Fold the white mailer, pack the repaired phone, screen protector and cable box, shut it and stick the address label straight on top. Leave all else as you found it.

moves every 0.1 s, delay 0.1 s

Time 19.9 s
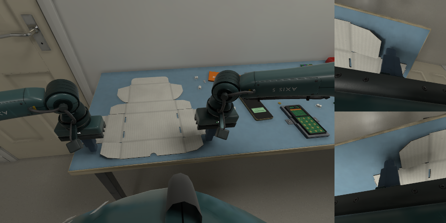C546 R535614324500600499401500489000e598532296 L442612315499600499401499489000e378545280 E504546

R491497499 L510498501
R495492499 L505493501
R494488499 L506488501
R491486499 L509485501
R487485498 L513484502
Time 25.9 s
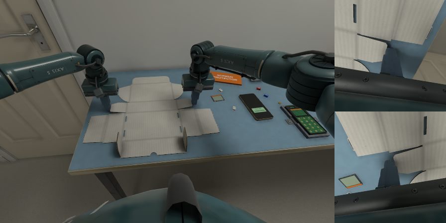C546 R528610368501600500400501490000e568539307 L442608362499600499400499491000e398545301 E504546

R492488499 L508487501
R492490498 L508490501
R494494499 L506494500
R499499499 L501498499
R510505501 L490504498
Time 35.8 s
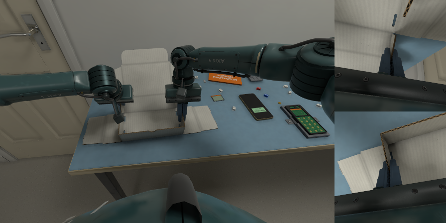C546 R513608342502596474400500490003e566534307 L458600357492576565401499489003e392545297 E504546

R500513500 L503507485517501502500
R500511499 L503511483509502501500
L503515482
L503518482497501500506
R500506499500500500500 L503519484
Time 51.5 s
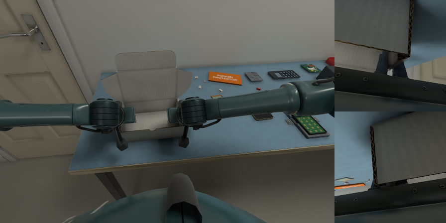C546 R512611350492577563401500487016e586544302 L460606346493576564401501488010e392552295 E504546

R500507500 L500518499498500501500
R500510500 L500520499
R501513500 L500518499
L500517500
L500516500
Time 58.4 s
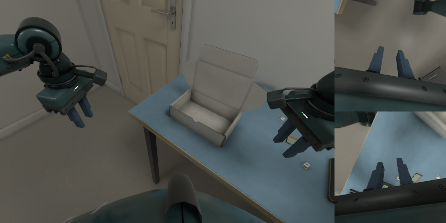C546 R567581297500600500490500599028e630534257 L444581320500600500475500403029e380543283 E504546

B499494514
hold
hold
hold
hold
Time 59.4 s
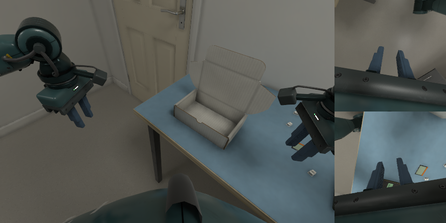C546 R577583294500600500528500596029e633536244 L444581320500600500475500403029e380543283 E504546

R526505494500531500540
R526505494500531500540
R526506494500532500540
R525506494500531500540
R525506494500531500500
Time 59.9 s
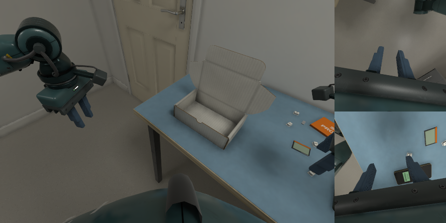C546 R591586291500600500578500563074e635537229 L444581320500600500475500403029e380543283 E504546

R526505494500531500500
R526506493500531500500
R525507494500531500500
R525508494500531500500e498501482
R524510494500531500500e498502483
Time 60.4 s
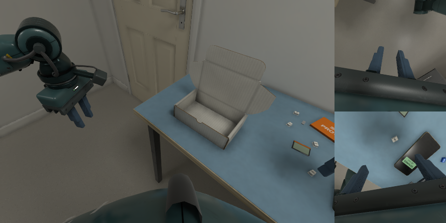C546 R605589288500600500600500507100e634537218 L444581320500600500475500403029e380543283 E504546

R523512494500531500500e498501485
R522514495500531500500e498500487
R522516495500530500500e499500489
R523522495500527500500e499500490
R523525495501521500500
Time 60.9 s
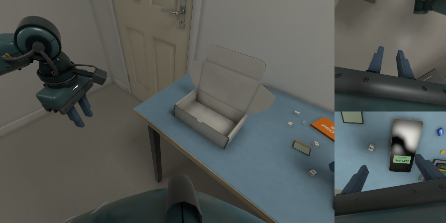C546 R617597285500600500587500451100e632537211 L444581320500600500475500403029e380542283 E504546

R515517496500511500500
R505505498500503499500
hold
R499499501500500500500
hold
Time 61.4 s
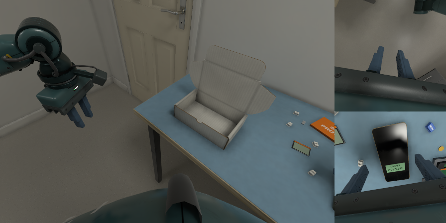C546 R623603283500600500579500438100e632537210 L444581320500600500475500403029e380543283 E504546

R500502499500500500496
R501513494500502500500
R502524490500504500500
R502525493500504500500
R501519498
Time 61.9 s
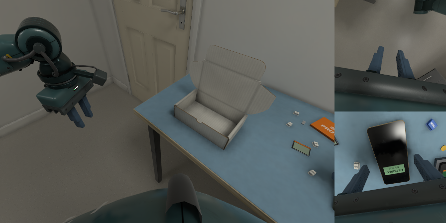C546 R623611280500600500576500435096e632536209 L444581320500600500475500403029e380543284 E504546

R500511500
hold
hold
R500500500500499500494
hold
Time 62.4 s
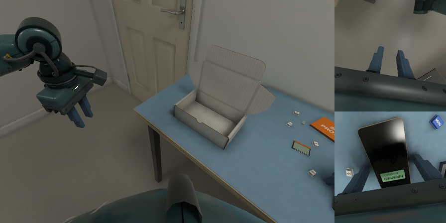C546 R623614280500600500576500435096e632536210 L444581320500600500475500403029e380543283 E504546

hold
R500499500500500500494
hold
R500500500500500500494
hold
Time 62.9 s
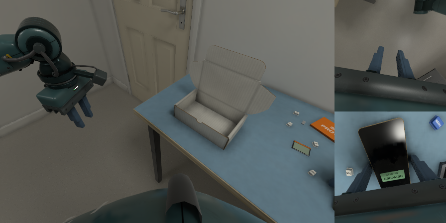C546 R623614280500600500576500435080e632536210 L444581320500600500475500403029e380543283 E504546

R500500500500501500494
hold
R500500500500500500494
hold
hold
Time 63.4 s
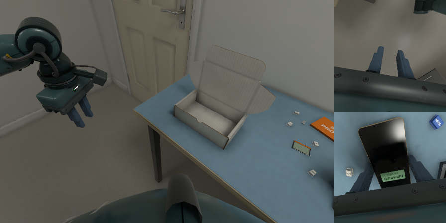C546 R623614280500600500576500435074e632536210 L444581320500600500475500403029e380543283 E504546

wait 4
R500498500
R500490500
R500480500
R500468499
R500459500e498503491
R499455500e498505494
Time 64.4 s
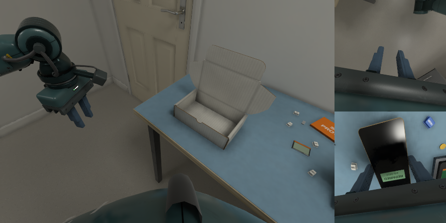C546 R623601280500600500576500435074e631536206 L444581320500600500475500403029e380543283 E504546

R499459499
R500475499
hold
hold
hold
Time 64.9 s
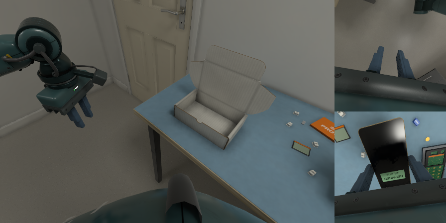C546 R623589280500600500576500435074e631537206 L444581320500600500475500403029e380543283 E504546

hold
hold
R478499512500496500500
R455498524500491500500
R448498527500482500500
R449498525500475501500
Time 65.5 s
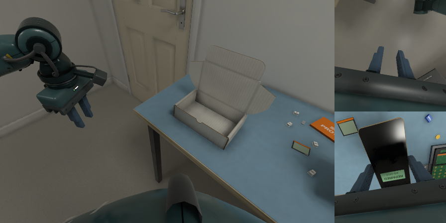C546 R611589287501600500582499443074e634537218 L444581320500600500475500403029e380543283 E504546

R451499524500473501500
R451498525501472500500
R450498526501472500500
R451498526500472500500e491498558 Le500501500
R453499528500472500500
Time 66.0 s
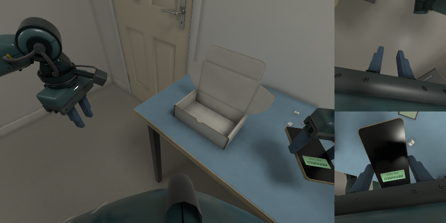C546 R583589301500600500600500492074e633537248 L444581320500600500475500403029e380543283 E504546

R455500531500472500500
R458501535500472501500
R461502538501472501500
R463503541501472500500
R465503542501473500500e467498543
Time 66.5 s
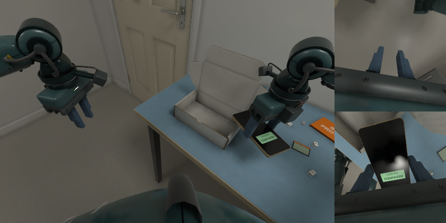C546 R560590320500600500589500545074e618538278 L444581320500600500475500403029e380543283 E504546

R465503542501476500500
R464503542501480500500
R463503544500488500500
R465503542
R479502527
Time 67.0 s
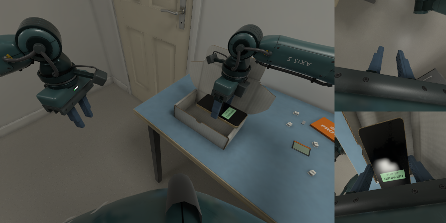C546 R538592345500600499568501573074e595538298 L444581320500600500475500403029e380543283 E504546

hold
R502499501
hold
R500501500
R498511497
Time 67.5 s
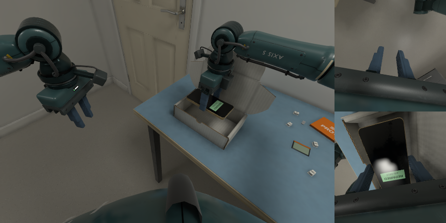C546 R536592348500600500568500573074e593538299 L444581320500600500475500403029e380543283 E504546

R496521494
R497527496
R499528499
R500527500
R500525500
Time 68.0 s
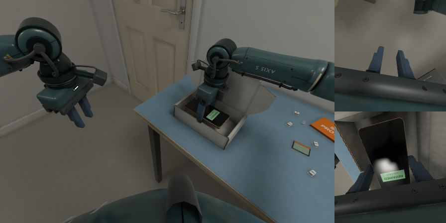C546 R535605346500600500568500573074e593545299 L444581320500600500475500403029e380543283 E504546

R500520500
R500515500
R500507500
R500502500500500500510
hold
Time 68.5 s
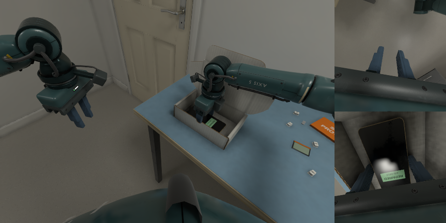C546 R535613346500600500568500573075e592548298 L444581320500600500475500403029e380543283 E504546

hold
hold
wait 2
R500484500
R500468499
R499461499
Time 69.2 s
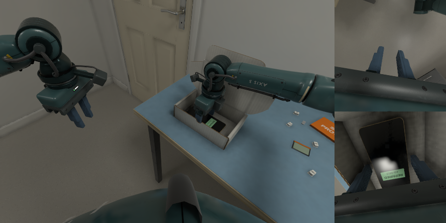C546 R535609346500600500568500573084e593545298 L444581320500600500475500403029e380543283 E504546

R501462496500500500500
R512462486500502500500
R524466474500504500500
R535479463500505500500
R541493456500505500526
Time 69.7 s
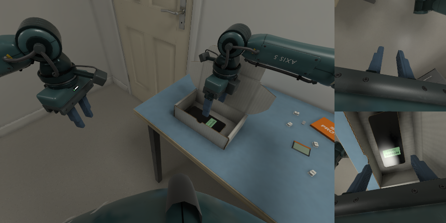C546 R542589338500600501571500570084e605537291 L444581320500600500475500403029e380543284 E504546

R544500454499505500500e546498457
R545501454499505500500e542498451
R548501458499505500500e539500446
R553502465499505500500e533501443
R558502482499505500500e525500447
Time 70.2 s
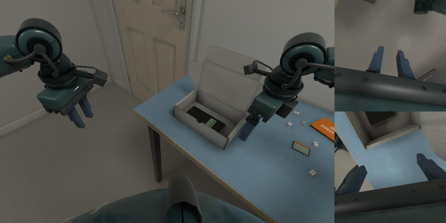C546 R567588314500600500578500563110e627537263 L444581320500600500475500403029e380543283 E504546

R562503498500505500500
R562503510500505499500
R562503516499505499500
R562502519499505500500
R562502519500505500500
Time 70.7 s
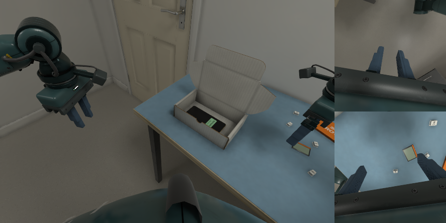C546 R604589317499600500584501555110e633537248 L444581320500600500475500403029e380543284 E504546

R561502518501505499500
R561504519500505499500
R560509520500505499500
R557516519501504499500e496501518
R552527517501503499500e494502521
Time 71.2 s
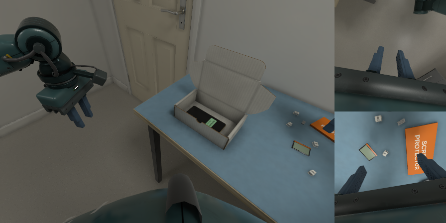C546 R637594327499600500588501547110e632538252 L444581320500600500475500403029e380543283 E504546

R544535515e492508525
R526525509500501499500
R508509503
hold
hold
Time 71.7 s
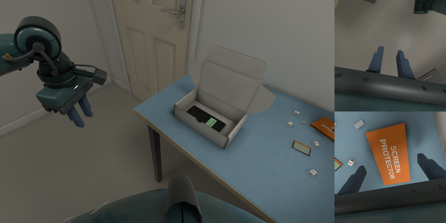C546 R650603331500600500589500545110e629540259 L444581320500600500475500403029e380543284 E504546

hold
hold
R504513495
R508525490500501500500
R506525493
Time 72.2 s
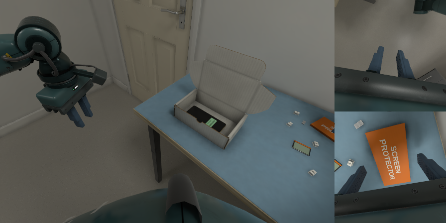C546 R651607329500600500589500545110e630542258 L444581320500600500475500403029e380543284 E504546

R502519498
R500511500
R500504500
hold
R500500500500500500497
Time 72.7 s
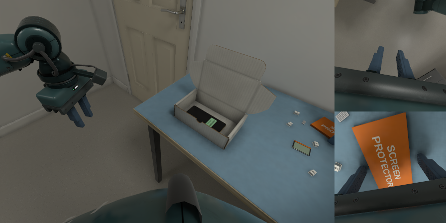C546 R652614328500600500590500544110e629544258 L444581320500600500475500403029e380543284 E504546

R500500500500500500497
R500500500500500500497
hold
R500499500500500500497
hold
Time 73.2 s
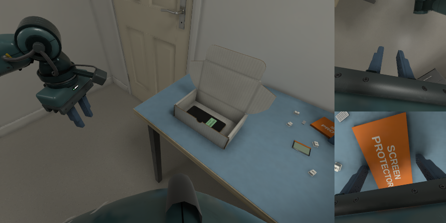C546 R652614328500600500590500544101e629544258 L444581320500600500475500403029e380543284 E504546

R500500500500500500497
hold
R500500500500500500497
hold
R500500500500500500497
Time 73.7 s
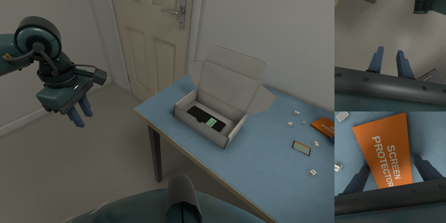C546 R652614328500600500590500544095e629544258 L444581320500600500475500403029e380543284 E504546

hold
R500500500500500500497
hold
R500500500500500500497
hold
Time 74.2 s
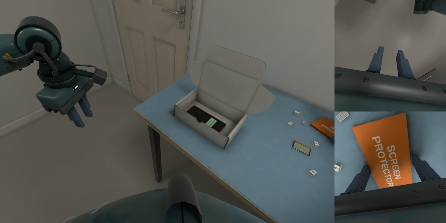C546 R652614328500600500590500544086e629544258 L444581320500600500475500403029e380543284 E504546

R500500500500500500497
hold
R500500500500500500497
hold
R500500500500500500497
R500500500500500500497
R500499500500500500497
R500491500500500500497
R500480500500500500497
R500468500500500500497
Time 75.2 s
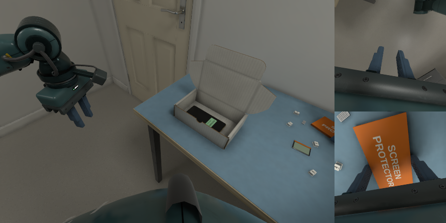C546 R652611328500600500590500544084e630542257 L444581320500600500475500403029e380543284 E504546

R500459500500500500497
R500455499500500500497
R500459499500500500497
R499476500500500500497
R500493500500500500497
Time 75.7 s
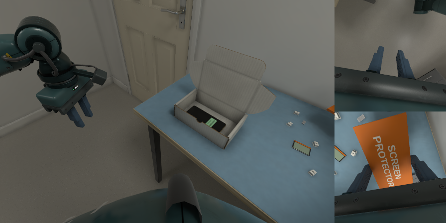C546 R652589328500600500590500544084e631537256 L444581320500600500475500403029e380543284 E504546

R500499501500500500497
R500500500500500500497
R495500499500500500497
R475500494500500500497
R453499488500499500497
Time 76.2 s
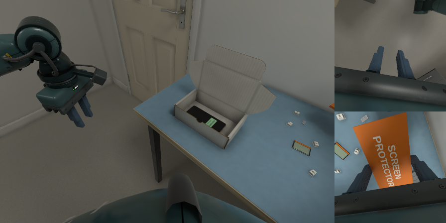C546 R647589327500600500590500544084e631537253 L444581320500600500475500403029e380543283 E504546

R443498485500497500497
R441499484500495501497
R440500484499494501497
R441499484499494500497e502498496
R440499485500494500497e501497501
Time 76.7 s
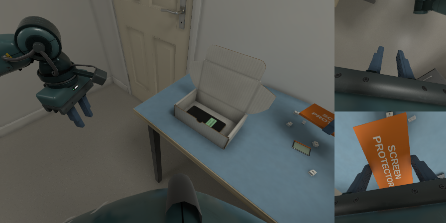C546 R615589318501600500585499552084e633537246 L444581320500600500475500403029e380543284 E504546

R440499485500494501497e499499506
R440500484499494501500e498500512
R439499485499493501500e496500518
R440499489500493500500e493499526
R440500495500494500500e488500537
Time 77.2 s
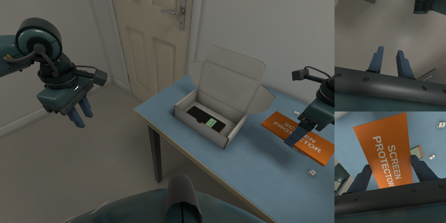C546 R582589311500600500578499562084e631537254 L444581320500600500475500403029e380543284 E504546

R444502510499494501500e480500548
R448503526500494501500e473501553
R454503538500494501500e467501553
R458504544500494500500e463500550
R460504546501495500500
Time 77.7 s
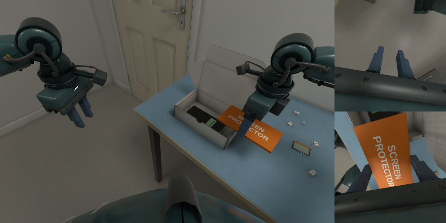C546 R555590325500600499571501571084e615537282 L444581320500600500475500403029e380543284 E504546

R460504546501497500497
R460504546501499501497
R463504543501499501497
R478502526501499500497
R493501510501500500497
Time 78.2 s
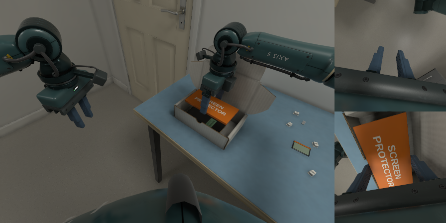C546 R535592347500600499568500573084e593538299 L444581320500600500475500403029e380543283 E504546

R502500502501501500497
R502500500501500500497
R500500500500500500497
R500500500500500500497
hold
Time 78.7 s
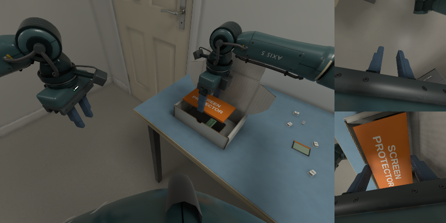C546 R535592347500600500569500573084e593538299 L444581320500600500475500403029e380543283 E504546

R501500500500500500497
R500499500500500500497
R500499500500500500497
hold
R501506501
R503516504500500500497
R504523504500500500497
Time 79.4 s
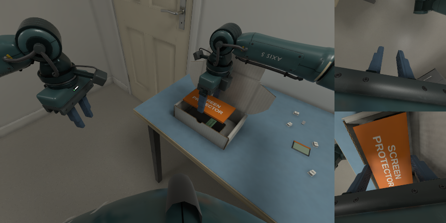C546 R536595348500600500568500573084e593540299 L444581320500600500475500403029e380543284 E504546

R502526502500500500497
R501525501500500500497
R500524500
R500520500
R500516500
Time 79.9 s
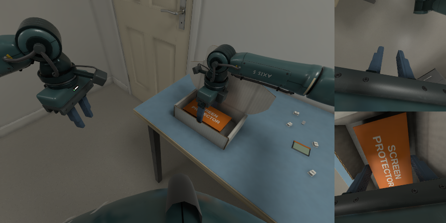C546 R537608348500600500568500573084e592546299 L444581320500600500475500403029e380543283 E504546

R500510500
R500504500
R500500500500500500511
hold
hold
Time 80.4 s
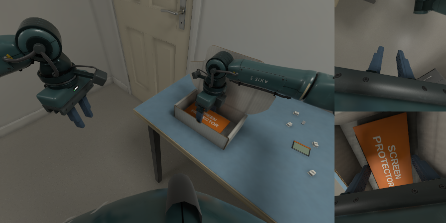C546 R537611348500600500568500573095e592547299 L444581320500600500475500403029e380543283 E504546

hold
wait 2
R500486500
R499472500
R499467499
R501466496500498500500
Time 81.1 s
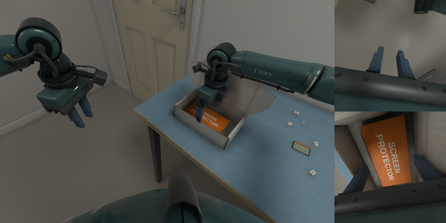C546 R536602348500600500568500573095e593543299 L444581320500600500475500403029e380543284 E504546

R507463487500491500500
R515463475500482500500
R523473463500478500500
R529486454500478500500
R531493450499478500500
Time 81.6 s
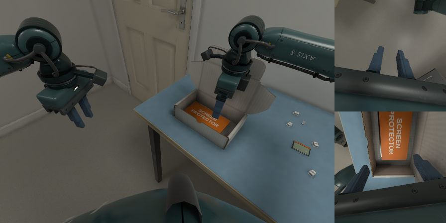C546 R548585330500600501539499592095e607536289 L444581320500600500475500403029e380543283 E504546

R531494449499477499500e538496462
R531494449499477499500e536494458
R532494450499478500500
R532494449499478500500
R529494452500479499500
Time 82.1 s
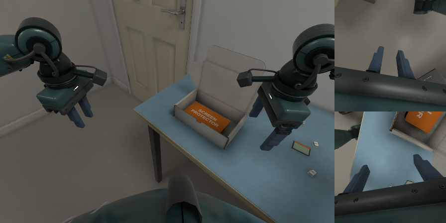C546 R563582305499600501501499600095e627535265 L444581320500600500475500403029e380543283 E504546

R517497471499487499500
R506499490
R501501499499499500500
hold
R500500500
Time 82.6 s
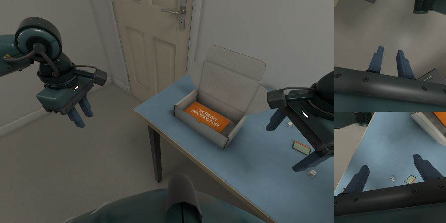C546 R567581297500600500489500599095e630535257 L444581320500600500475500403029e380543284 E504546

B500500499
B500500492
B500500479
B499500465
B499499452
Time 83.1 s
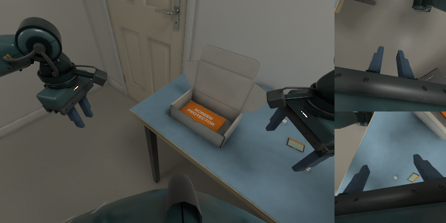C546 R567581297500600500489500599095e630535257 L444581320500600500475500403029e380543283 E504546

B499499441
B499499434
B499499431
B499499430
B499499431
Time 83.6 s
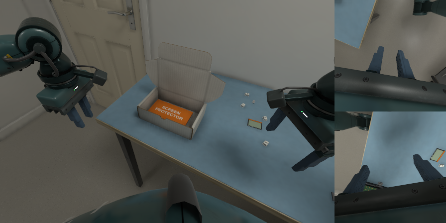C546 R567581297500600500489500599095e630535257 L444581320500600500475500403029e380543284 E504546

B499500437
B499500447
B499499457
B500499470
B500500485
